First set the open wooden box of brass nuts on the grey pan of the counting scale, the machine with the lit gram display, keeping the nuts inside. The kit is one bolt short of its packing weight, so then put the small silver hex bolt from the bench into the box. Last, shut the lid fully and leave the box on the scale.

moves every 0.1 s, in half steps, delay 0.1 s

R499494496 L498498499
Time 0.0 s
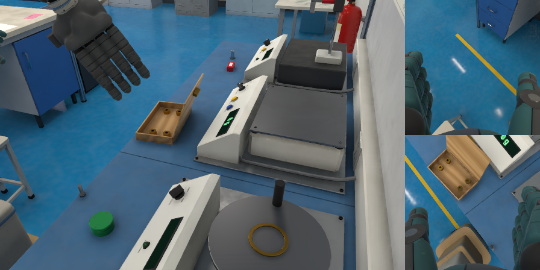C535 R444584442537589526550504413156t500404681i543593684m514593684r486593684l457593684e448485358 L292614564561569540548509413156t500597680i543407683m514407683r486407683l457407683e217580463

R499502504506504506500t500506500i500494500m500494500r500494500l500494500e502542482
R498516518514510515500t500511500i500489500m500489500r500489500l500489500e503596459
R498528531524516525500t500511500i500489500m500489500r500489500l500489500e499598460
R502536539531524533500t500510499i500489500m500489500r500489500l500489500e492578468
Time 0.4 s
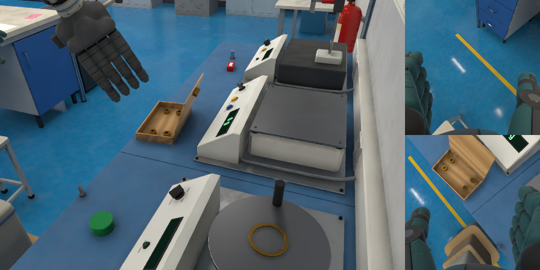C535 R444587446531590530545514412148t500411682i543585684m514585684r486585684l457585684e448495353 L292614564561569540548509413156t500597680i543407683m514407683r486407683l457407683e218580463

R505538542536528537500t500509499i500489500m500489500r500489500l500489500e488572467
R505536542538528538500t500510499i500489499m500489499r500489499l500489499e483580467
R507532538539528536500t500510499i500490499m500490499r500490499l500490499e476584465
R508530532539530536500t500510500i500489500m500489500r500489500l500489500e469588465
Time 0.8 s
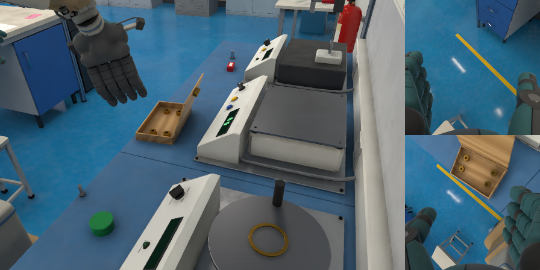C535 R445596456514586549517547413123t500422681i543571684m514571684r486571684l457571684e446511346 L292614564561569540548509413156t500597680i543407683m514407683r486407683l457407683e217580463

R508530528538532538500t500511500i500488500m500488500r500488500l500488500e463592467 L497496497
R506528525536532537500t500511500i500488500m500488500r500488500l500488500
R507524523537532535500t500511500i500488500m500488500r500488500l500488500
R508522521537532533500t500511500i500488500m500488500r500488500l500488500
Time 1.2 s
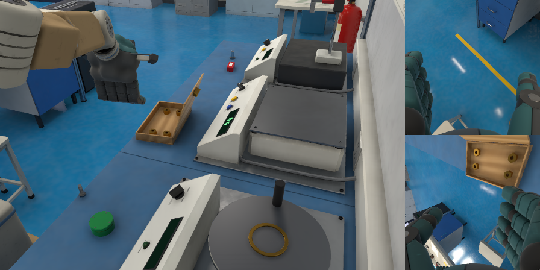C535 R447603463505572569481569430098t500433681i543558683m514558683r486558683l457558683e438530338 L292614564561569540548509413156t500597680i543407683m514407683r486407683l457407683e217580463

R506522519537532533500t500511500i500488500m500488500r500488500l500488500
R506520519537534533500t500511500i500488500m500488500r500488500l500488500
R506518519537534533500t500511500i500488500m500488500r500488500l500488500
R506516519538536531500t500511500i500488500m500488500r500488500l500488500
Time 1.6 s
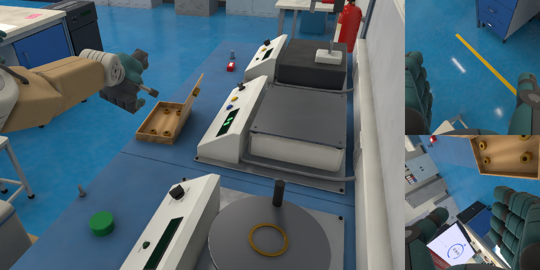C535 R449608468509551585448575460073t500445681i543544684m514544684r486544684l457544684e425549334 L292614564561569540548509413156t500597680i543407683m514407683r486407683l457407683e217580463

R507514517536536531500t500512500i500488500m500488500r500488500l500488500
R507512517536536531500t500512500i500488500m500488500r500488500l500488500
R508510515536538531500t500512500i500495500m500495500r500495500l500495500
R510508514535538528500t500512500i500495500m500495500r500495500l500495500
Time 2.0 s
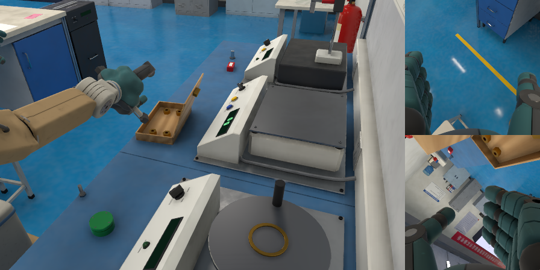C535 R451612473524530593425566498047t500456681i543529684m514529684r486529684l457529684e408567337 L292614564561569540548509413156t500597680i543407683m514407683r486407683l457407683e217580464

R511506512535538528500t500513500i500497500m500497500r500497500l500497500
R511508512535538528500t500504499
R511508510534540530500t500512496i500493498m500493498r500493498l500493498
R511506510532540530500t500505500i500499500m500499500r500499500l500499500
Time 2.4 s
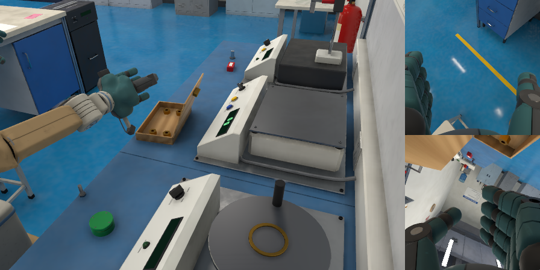C535 R454613477546513588417542537033t500467681i543526684m514526684r486526684l457526684e391581345 L292614564561569540548509413156t500597680i543407683m514407683r486407683l457407683e217580463

R511504510532540530500t500508498i500498499m500498499r500498499l500498499
R511502510532542530500t500513496i500496499m500496499r500496499l500496499
R510502509532542530500t500500501i500501500m500501500r500501500l500501500
R507500511532540530500i500503501m500503501r500503501l500503501
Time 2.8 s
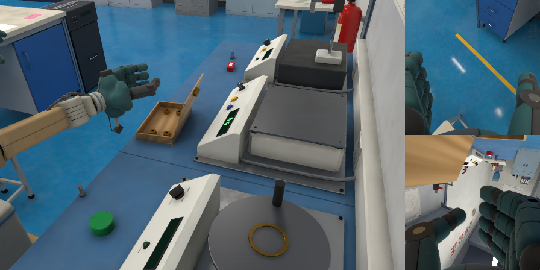C535 R457614479569506572428511568019t500476678i543522682m514522682r486522682l457522682e378589357 L292614564561569540548509413156t500597680i543407683m514407683r486407683l457407683e217580463

R507498511532540531500
R505498510532540531500
R503496511534540532500
R502494513534538532500
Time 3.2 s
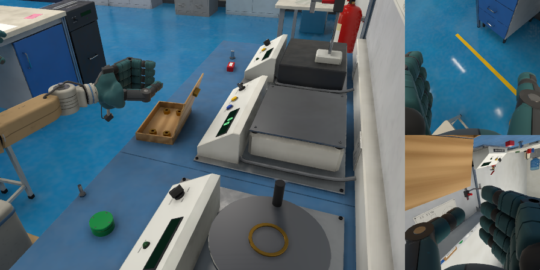C535 R459614482586509550453476585027t500473680i543525683m514525683r486525683l457525683e368594372 L291614564561569540548509413156t500597680i543407683m514407683r486407683l457407683e217580463

R502494513534538532500
R501494511536538533500
R499492510536538531500
R499492510536536531500
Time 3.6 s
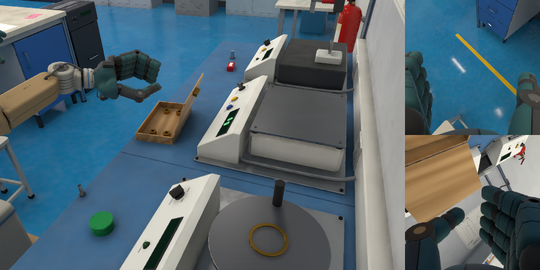C535 R459614485594521528488446583027t500472680i543525683m514525683r486525683l457525683e365595387 L291614564561569540548509413156t500597680i543407683m514407683r486407683l457407683e217580463

R498492512538536531500
R497492510536538531500
R495494509536538531500
R495494509536538531500
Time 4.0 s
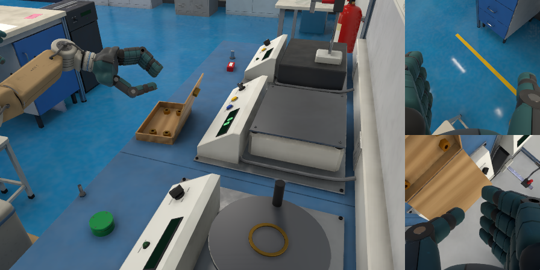C535 R458613487592538509524426563027t500472680i543525683m514525683r486525683l457525683e368593401 L291614564561569540548509413156t500597680i543407683m514407683r486407683l457407683e217580463

R495494509536538531500
R493492508536538531500
R491490508534540530500
R489488507532542531500
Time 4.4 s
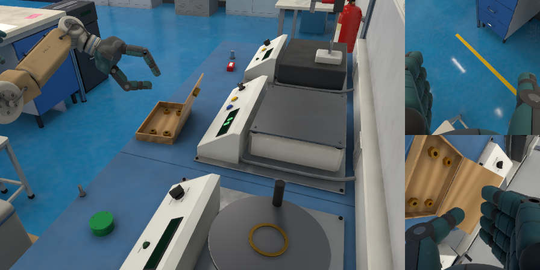C535 R456613489582558497556422529027t500472680i543525683m514525683r486525683l457525683e376591412 L291614564561569540548509413156t500597680i543407683m514407683r486407683l457407683e217580463

R487486506530544531500
R486482504526544530500
R485480501520538528500
R487480500514530521500
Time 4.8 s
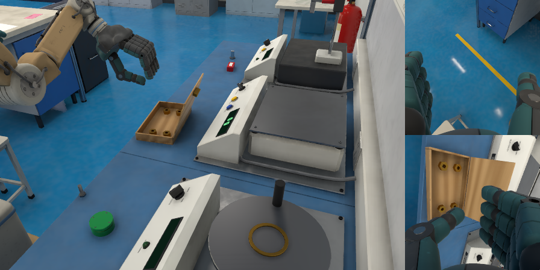C535 R452610491564576487576435491027t500472680i543525683m514525683r486525683l457525683e388585421 L291614564561569540548509413156t500597680i543407683m514407683r486407683l457407683e217580463

R492484498508520513500
R499492497
hold
hold
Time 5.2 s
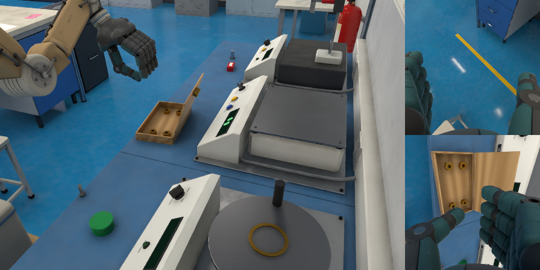C535 R450608491556582484579442478027t500472680i543525683m514525683r486525683l457525683e394582425 L291614564561569540548509413156t500597680i543407683m514407683r486407683l457407683e217580463

hold
hold
hold
R502496494
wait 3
R501500496 L501498498
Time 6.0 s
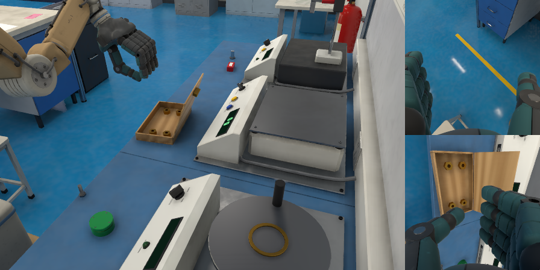C535 R451608491556582484579442478027t500472680i543525683m514525683r486525683l457525683e394582425 L291614564561569540548509413156t500597680i543407683m514407683r486407683l457407683e217580463

R501506496e504504506 L501506498e508510507
R501520498e504518506 L501520498e506524506
R501536498e503532505 L501534496e506538506
R501546498e501540504 L501544498e509544505
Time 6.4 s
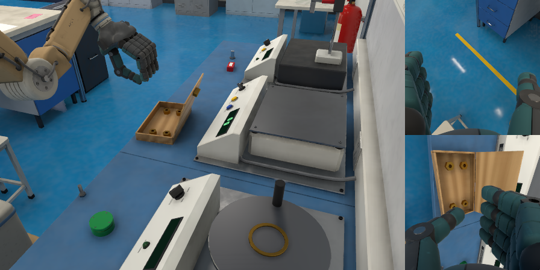C535 R451611491556582484579442478027t500472680i543525683m514525683r486525683l457525683e394584425 L291617564561569540548509413156t500597680i543407683m514407683r486407683l457407683e217582463

R501550496e501540503 L501550498e510546503
R501544496e501538504 L501542496e507542504
R499536497e503536505 L499534496e504540506
R499536497e502536507 L499534497e506540508
